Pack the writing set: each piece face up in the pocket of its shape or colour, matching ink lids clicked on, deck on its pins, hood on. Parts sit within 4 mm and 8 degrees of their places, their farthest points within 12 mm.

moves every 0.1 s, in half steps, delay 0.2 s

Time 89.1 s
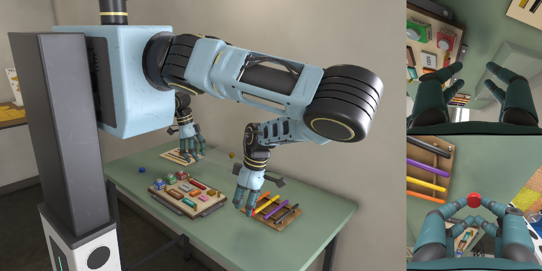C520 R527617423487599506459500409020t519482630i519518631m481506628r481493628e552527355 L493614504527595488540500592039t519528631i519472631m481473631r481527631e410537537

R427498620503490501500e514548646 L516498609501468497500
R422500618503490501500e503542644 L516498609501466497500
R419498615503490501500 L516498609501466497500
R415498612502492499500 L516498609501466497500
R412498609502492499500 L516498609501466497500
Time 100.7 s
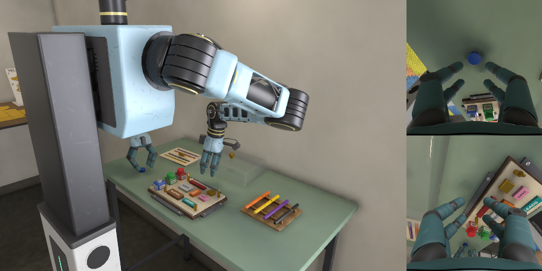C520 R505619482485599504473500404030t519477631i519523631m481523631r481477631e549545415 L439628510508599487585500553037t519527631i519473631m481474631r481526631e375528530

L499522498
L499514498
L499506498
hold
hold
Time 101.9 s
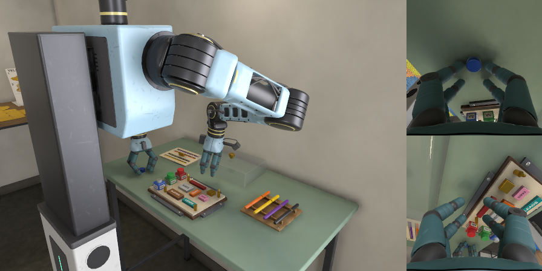C520 R505619482485599504473500404030t519477631i519523631m481523631r481477631e549545415 L439633510508599487585500553032t519524631i519476631m481476631r481524631e378529531

Lt500493498i500510497m500510497r500490497
hold
Lt500495499i500507498m500504499r500496499
L501496497i500508498m500503500
L503484497500502500500t500494499
L507466497500506500500i500509498m500502500r500498500
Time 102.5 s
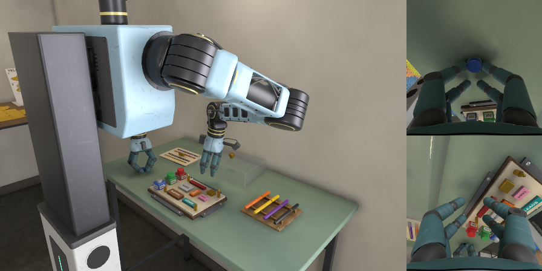C520 R505619482485599504473500404030t519477631i519523631m481523631r481477631e549545415 L439633510508599487585500553021t519519630i519481630m481487628r481512628e378529531

L519444490500514500500t500493499i500510498m500502500r500498500
L534428477500522500500i500511497m500502499r500497499
L553430451500530500500t500492498i500512496m500503499r500497499
L564440425500534500500i500513495m500503499r500497499
L567460402500536500500e591526531
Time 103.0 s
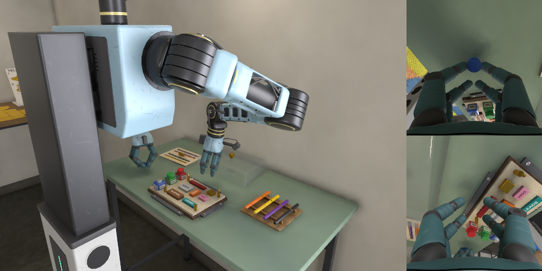C520 R505619482485599504473500404030t519477631i519523631m481523631r481477631e549545415 L442624508507599487589500545021t519518631i519481630m481491627r481508627e378527531

L564476390500536500500i500513496e610534529
L554490381500536500500e620542521
L544496379500536500500e621546509
L534500386500532500500
L525502400499528498500
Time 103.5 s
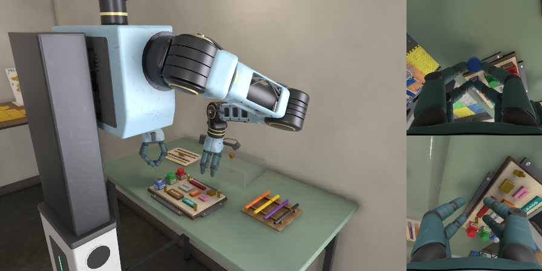C520 R505619482485599504473500404030t519477631i519523631m481523631r481477631e549545415 L455617490503599486597500523020t519518631i519481630m481492627r481507627e394532536

L515512428499520498500
L509518455
L503518477498506501500
hold
hold
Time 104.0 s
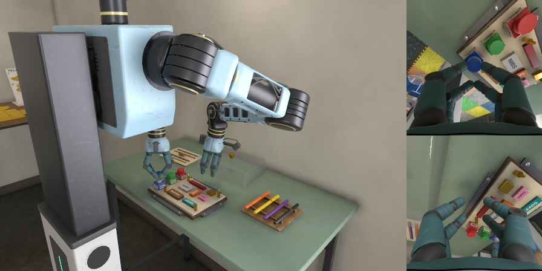C520 R505619482485599504473500404030t519477631i519523631m481523631r481477631e549545415 L460619471501599486600500504020t519518631i519481631m481492627r481507627e413541535

hold
hold
L497502499
L497506497
L497508497
L498510496
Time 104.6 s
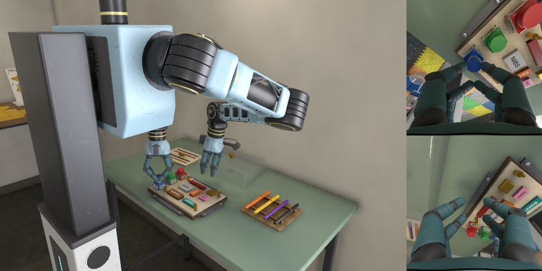C520 R505619482485599504473500404030t519477631i519523631m481523631r481477631e549545415 L460620470500599485600500503020t519518631i519481631m481492627r481507627e414542534

L499512498
L499514498
hold
hold
hold
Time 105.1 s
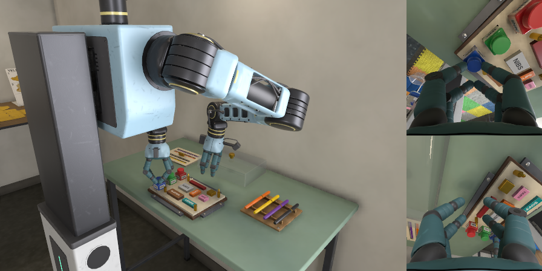C520 R505619482485599504473500404030t519477631i519523631m481523631r481477631e549545415 L460623470500599485600500503020t519518631i519481631m481492627r481507627e414543534

Rt500494500i500506500m500506500r500494500 L499500498t500494498i500510497
Rt500486500i500514500m500514500r500486500 Lt500498499i500503499m500501500r500499500
Lt500501500i500499500m500499500r500501500
L499496498t500503500i500497500m500497500r500503500
L500478500500498500500t500505500i500495500m500495500r500505500
Ri500502500 L502462510502494499500i500496500
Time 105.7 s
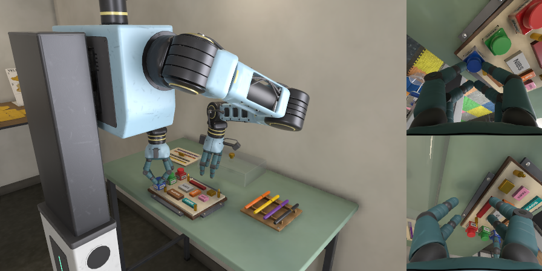C520 R505619482485599504473500404054t519464631i519535631m481535631r481465631e549545415 L460623470500599485600500503023t519519631i519480631m481492627r481507627e414543534

L511462541502486499500t500502500i500499500m500493502r500508502
L521474576503476501500m500491503r500509503
L533488608503468501500m500491503r500509503e457458516
L535496624503462501500i500500501m500493502r500507502e456458514
L536498630503462501500i500499500r500505501
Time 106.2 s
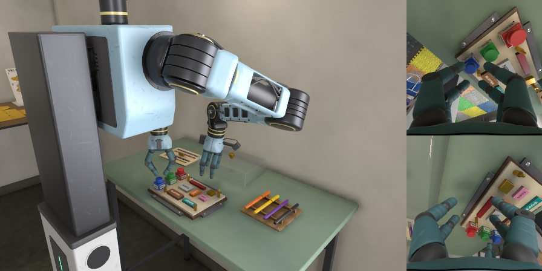C520 R505619482485599504473500404058t519463631i519537631m481537631r481463631e549545415 L462617478502599486599500512030t519523631i519477631m481483629r481517629e410539536

R497498499 L534498631503460501500m500497501
R486490508 L534498631504460500500
R471482519 L532498632505460502500
R446482536e474496552 L532498632505460502500
R426486551 L530498633505460502500
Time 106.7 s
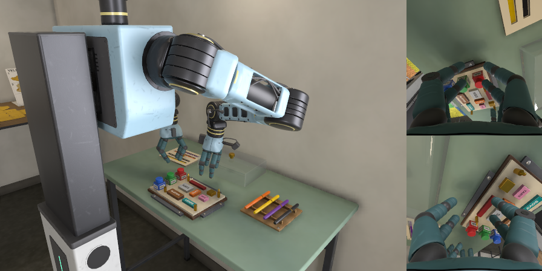C520 R504618483485599504473500404058t519463631i519537631m481537631r481463631e549545415 L470617506504599488592501540031t519523631i519476631m481477631r481523630e402532538

R407492563 L530500631504460500500
R399496569501500502500 L526504628504460500500
R404498565501500502500 L523518614504464500500e529502501
R416502558 L519532592504468500500
R439508541 L514542559504476500500
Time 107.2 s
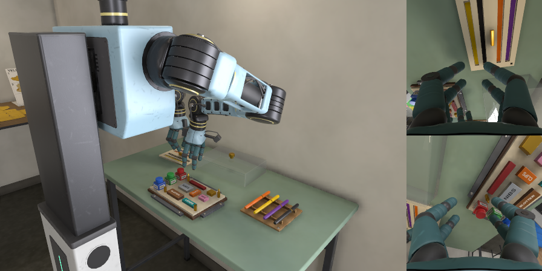C520 R487616495485599504473500404058t519463631i519537631m481537631r481463631e539546429 L476617535506599492576501565031t519523631i519476631m481477631r481523630e403531538

R461516525 L507546527504484500500
R481514510 L501532506
L499516498
hold
hold
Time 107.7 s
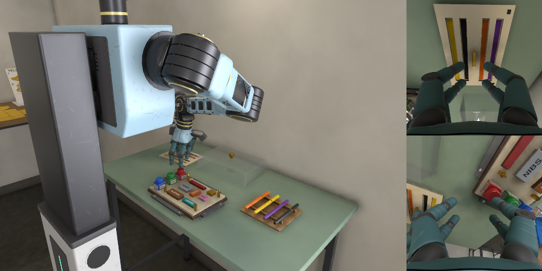C520 R476618503485599504473499404058t519463631i519537631m481537631r481463631e527547438 L478625546506600494566500575031t519523631i519476631m481477631r481523630e408534538

R500504496
R500512496
R500518496
R500520496
R500520496
R498524496 L499500498
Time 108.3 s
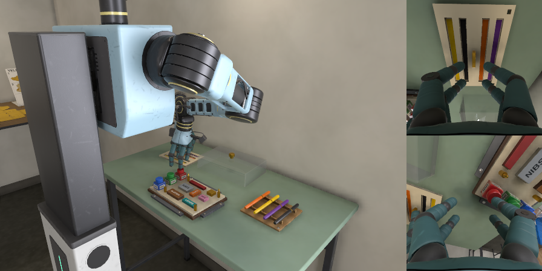C520 R476620502485599504473500404058t519463631i519537631m481537631r481463631e527548438 L478626546506600495566500575031t519523631i519476631m481477631r481523630e408534537

R501526497
R501526497i500501502
Ri500501503
hold
Ri500501504
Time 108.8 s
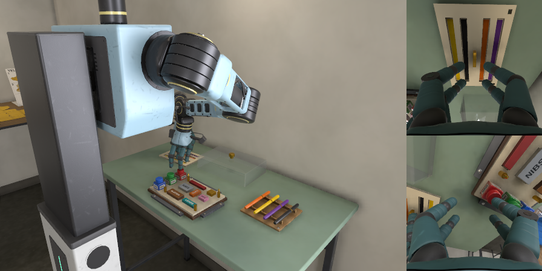C520 R476621502485599502473498404058t519463631i519537629m481537631r481463631e525548439 L478626545506600495566500575031t519523631i519476631m481477631r481523630e409534537

hold
Ri500502505
R501522497
R501512497
R501502497i500502504
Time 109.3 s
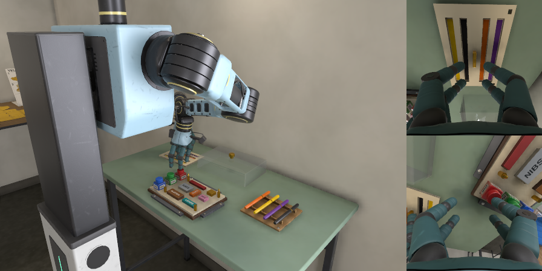C520 R476621502485599501473497404058t519463631i519537630m481537631r481463631e524548440 L478626545506600495566500575031t519523631i519476631m481477631r481523630e409534537

R501492497
R498484494
R482484477i500502501
R463486459i500501499
R450496449i500499498
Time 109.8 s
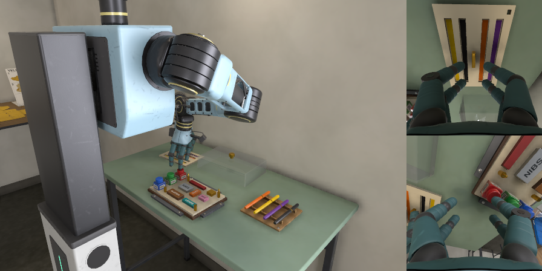C520 R476619502485599503473499404059t519463631i519538634m481537631r481463631e526548439 L478626546506600495566500575031t519523631i519476631m481477631r481523630e408534537

R451504451i500499497
R468508466
R483512481
R497516493
R498520496
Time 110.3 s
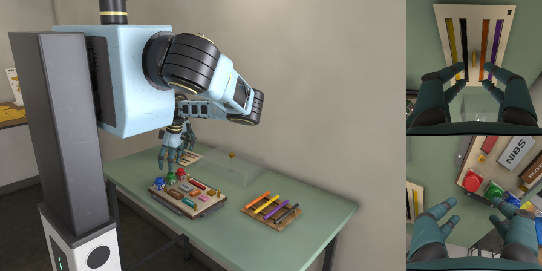C520 R467619494485599505473500404058t519463631i519537631m481537631r481463631e527549437 L478626546506600495566500575031t519523631i519476631m481477631r481523630e408534537

R499520498
R501526497i500500501
R502526499
R502526499
Ri500500503
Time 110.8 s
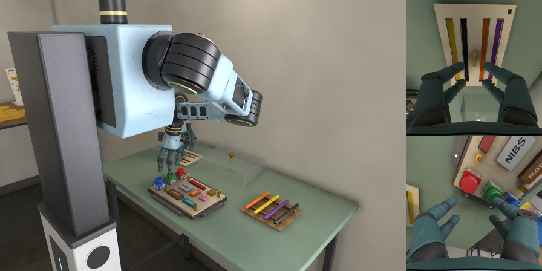C520 R467621493485599503473498404058t519463631i519537629m481537631r481463631e526550437 L478626545506600495566500575031t519523631i519476631m481477631r481523630e408534537

hold
Ri500500504
hold
Ri500500505
Lt500496500i500504500m500505500r500496500
R502512499 L501506497
R501502497i500501504 L499514498t500496500i500504500
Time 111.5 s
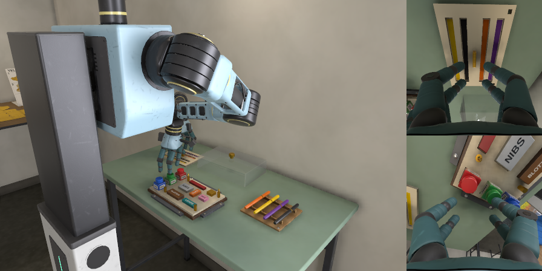C520 R467621493485599500473496404058t519463631i519537630m481537631r481463631e525550438 L478626545506600495566500575031t519523631i519476631m481477631r481523630e409534537

R502492499 L499524498t500496499i500506499m500507498r500494499
R498484494 L499528498t500484493i500525489m500525488r500476489
R482484479 L501522497500502500500t500495498i500509497m500509497r500492497
R462486462i500500499 L500514496t500487495i500521491m500520491r500480491
R451496451i500500497 L498506496t500509505i500487506m500488505r500511505
